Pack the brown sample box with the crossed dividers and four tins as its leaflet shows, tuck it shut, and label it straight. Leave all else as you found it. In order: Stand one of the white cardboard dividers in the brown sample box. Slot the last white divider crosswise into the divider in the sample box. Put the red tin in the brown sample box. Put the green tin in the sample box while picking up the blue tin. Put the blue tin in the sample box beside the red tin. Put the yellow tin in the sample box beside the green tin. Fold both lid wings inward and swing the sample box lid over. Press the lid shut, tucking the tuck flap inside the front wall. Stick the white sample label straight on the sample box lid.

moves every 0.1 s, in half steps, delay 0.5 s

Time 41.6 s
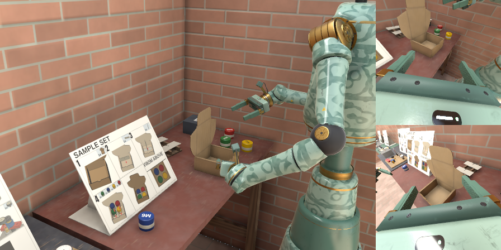C522 R556639631411533470467497594110e673619622 L545659548507527596599509490110e595601475

hold
R495492503 L502496499498500496500
R484480508500500500476 L503490501498498492500
R466462518 L505480502497498481500
R446444526500500500486 L509472500495496473460
R434428533 L512466501491494466460
R428420536 L510464502492494463460
R427418538 L511464503491494462460
R425418537 L511464503491494462470
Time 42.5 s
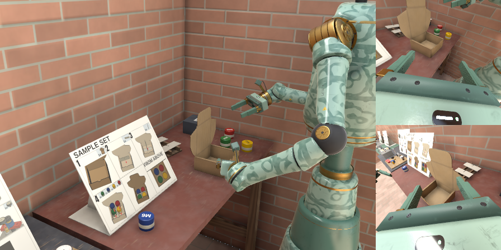C522 R554637632411533470467497594086e672619623 L545658548508528596599504491110e595600475

R427418537 L514464504489494463500
R427418537 L512464505489494463500
R427418537 L512466505489494463500
R429418537 L513468507489494463500
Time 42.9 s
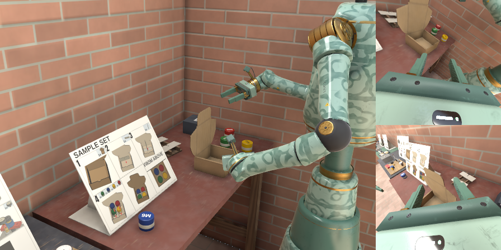C522 R540622639411533470467497594072e658616630 L547651548511531594598479495041e595595470

R434424533 L511468508489494463500
R442434528 L512468510489494463500
R458452522 L512470510488494464500
R476472515 L512470510488492464500
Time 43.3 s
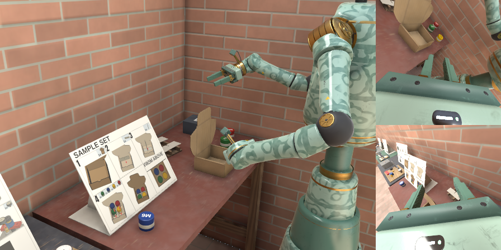C522 R524605647411533470467497594072e641606638 L550644549516535592588453502025e593589465

R492488506 L512470510488492464500
L512470510486492465500
L510472511485492463500
R500500500 L509474513485492463500
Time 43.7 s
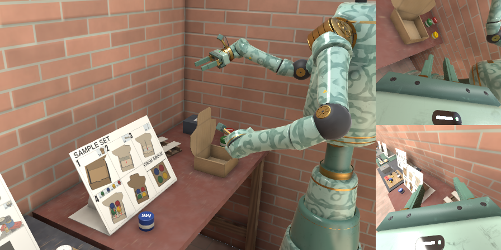C522 R511590653411533470467497594072e627592645 L552638551522538590572432511025e590583461

L509474513486492465500
L509474513484492465500e477480499
L509474513484492465500e475478500
L507474514482490466500e471474502
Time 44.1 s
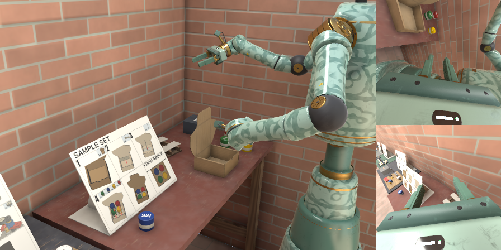C522 R509588654411533470467497594072e624587647 L554631553527540587551417523025e585577459

L507476514482490466500
L506476515482490466500
L504482512487492475500
hold
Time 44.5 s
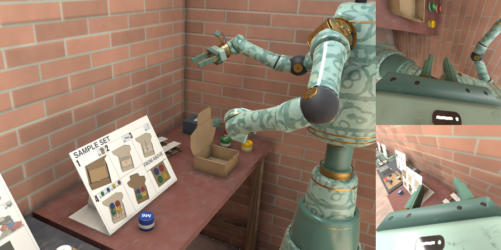C522 R508588654411533470467497594072e623587647 L556626556532543585526410535025e579571458

hold
L502498499500500500500
hold
L501498502498498496500
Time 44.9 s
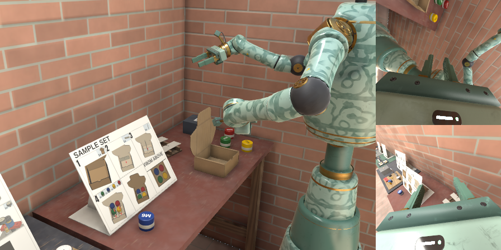C522 R508588654411533470467497594072e623587647 L557621559537545581501412548025e573566459

R500500500498500501500 L501492506491494487500
L502484512484490474500
L503482514481488469500
L501482515481486469500
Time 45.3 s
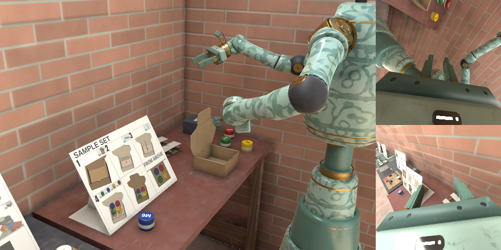C522 R508588654411533470467497594072e624587647 L557621559537545581498413549025e572565459

L500482513481484469500
L499482514480484470500
L499482516480484470500
L496482518481482472500
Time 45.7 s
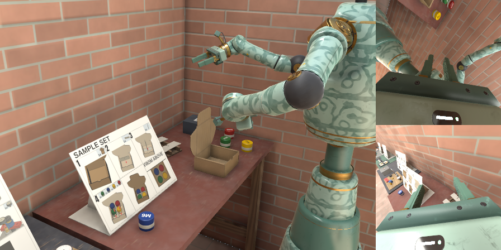C522 R508588654411533470467497594072e623587646 L557619561539547580485418555025e569562460

L494484519479482473500
L493484517479480473500
L491484516479480473500
L488486515479480473500
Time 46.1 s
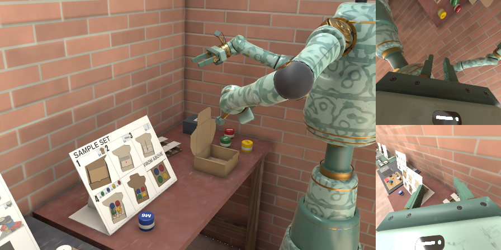C522 R508588654411533470467497594072e624587646 L557615564541549577461433563025e563557462

L486488516480478475500
L484488517482478474500
L482490514482478474500
L480492513482478474500
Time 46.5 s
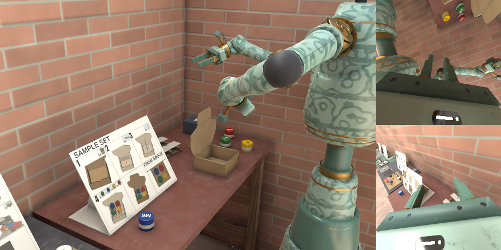C522 R508588654411533470467497594072e624587646 L555612568540552575440453565025e557551465

L477492512482476475500
L474492511482476475500
L472494510482476475500
L471496509482476475500e483482523
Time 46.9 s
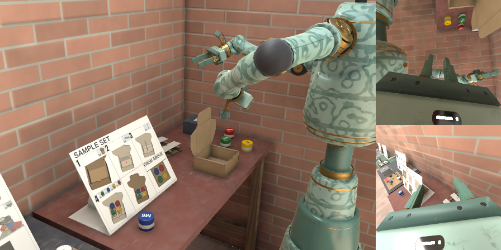C522 R508588654411533470467497594072e624587646 L552609571539555574425473560025e551545470

L469496510484474474500e487486518
L467498506484474474500e486486521
L466498504485476476500e489484517
L471498504487480480500
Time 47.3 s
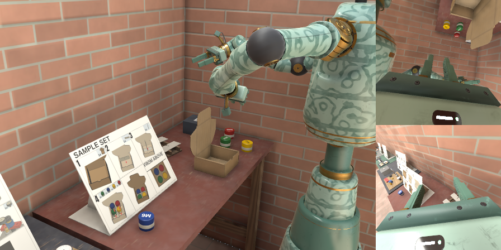C522 R508588654411533470467497594072e624587646 L547608573537558573412498547025e547539474

L479500502491486487500
L487500500495492491500
L495500498498496496500
hold
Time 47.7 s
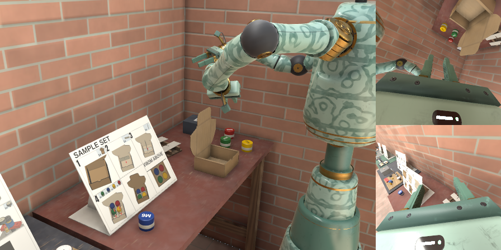C522 R508588654411533470467497594072e624587646 L540607575535560572406521528025e543535479

hold
hold
hold
B501500502
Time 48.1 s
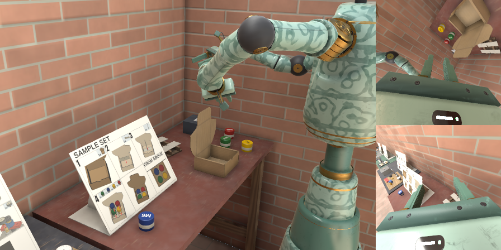C522 R508588654411533470467497594072e623587647 L535607575534561572407531518025e542533482

B503501506
B507502512
B511503518
R498500501 L498500501 B514505524
B517506529
B520506535
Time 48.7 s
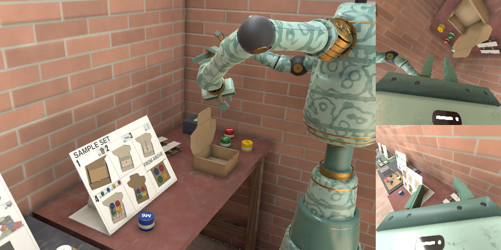C522 R508588654411533470467497594072e623587647 L535607575534561572406530518025e542533481

B522507539
B525508543
B527509545
B528510548
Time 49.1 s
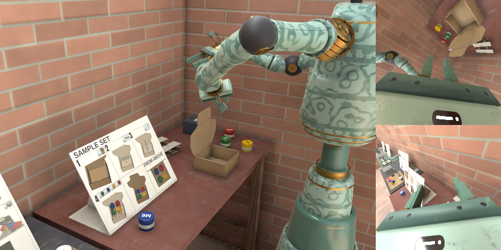C522 R502588650412533466463497593072e615587647 L532607572531561573406530514025e542533478

B529510550
B529510551
B529510550
B529510550
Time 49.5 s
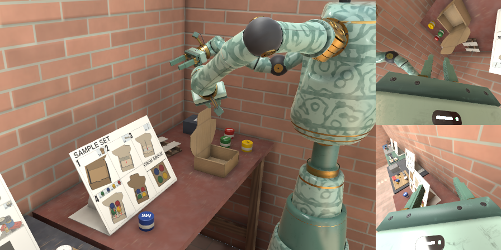C522 R483588635417533456452497588072e598587646 L523607561522561576405530503025e544533470

B528509548
B526509545
B524508542
B522507539
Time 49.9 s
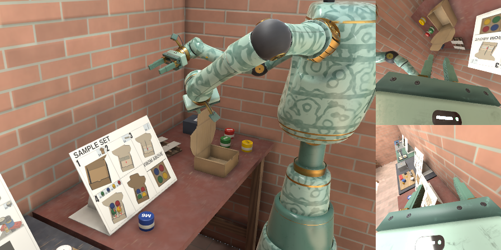C522 R463588614424533444440497580072e575587642 L513607547511561579405530489025e547533460

B519506533
B517506529
B514504523
B511503517
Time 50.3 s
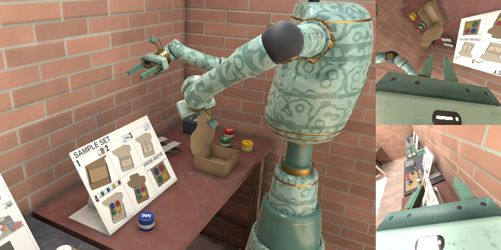C522 R447588592432533434430497571072e554587635 L505607532499561579408531476025e552533450

B507502511
hold
hold
hold
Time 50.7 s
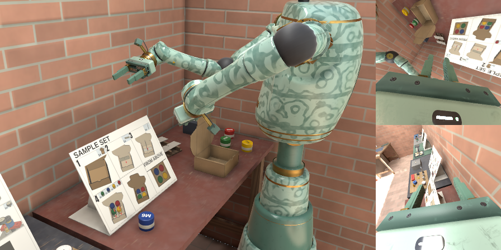C522 R437588574439533428423497563072e539587627 L501607521491561579411530467025e556533444

hold
hold
L500500500
R502508500e500508498 L502508500e494498503
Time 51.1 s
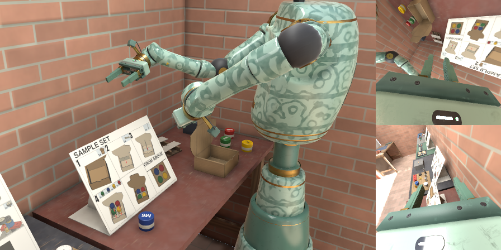C522 R434588568442533425420497561072e534587625 L500607517488561579412531464025e557533442

R502522500e500526496 L502522500e485500509
R500540500e500542496 L500540500e481512510
R498552500e500550496 L498552502e479524512
R500554500e500550496 L500554500e481530510
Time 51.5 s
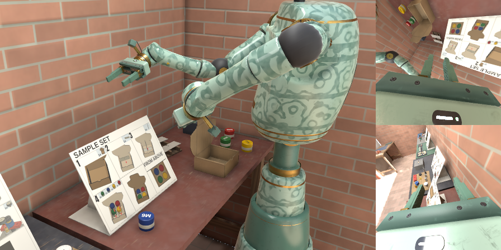C522 R434588568442533425420497561072e534587625 L500607517488561579412530464025e557533442

R502544500e500548498 L502544500e487530507
R502538500e498546498 L502538500500500500500e491530505
R502540500e498548498 L502538500e491530505
R500540500e498548498 L500540500e489528505
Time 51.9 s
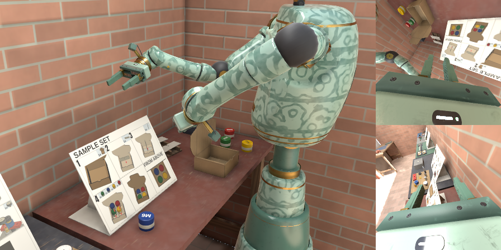C522 R434592568442533425421497561072e535592624 L500612517488561579412530464025e555533443

R500530500e496546500 L500532500e491522505
R502514500e496534500 L502516500e495510506
Le498502504
L502498502
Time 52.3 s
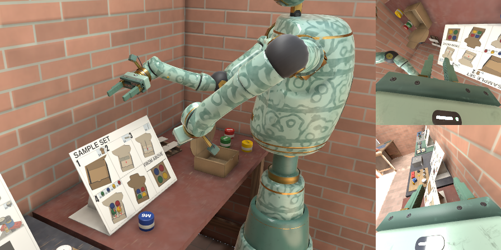C522 R434603568442533425420497561072e535602624 L500622517489561579412530464025e552540445

hold
hold
R496506516502500498500 L510504503504496500500
R494510538504500496500 L525506509510492499500
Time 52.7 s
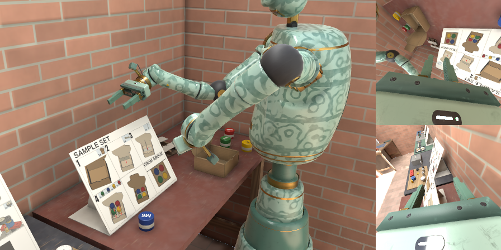C522 R434610568442533426421497561072e534612623 L500629517488561579412531463025e550544446

R494520566507502495500 L543508516518486498500
R494530586509502491500 L554510521524482498500
R498538600511502489500 L560510524528478497500
R506542607513500491500 L562506528533478495500
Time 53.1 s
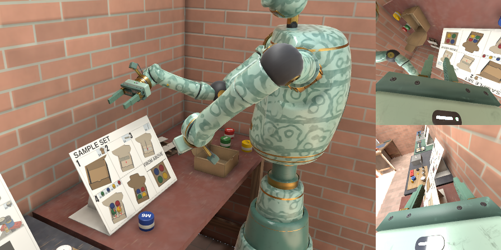C522 R434609568442533425421497561072e534612623 L500628517489561579412531464025e550544446

R516550606511500491500 L557500532531482493500
R522554603511500491500 L550498527527484491500
R530556599511500491500 L534500517521488492500
R537556596509498491500 L519500510513492495500
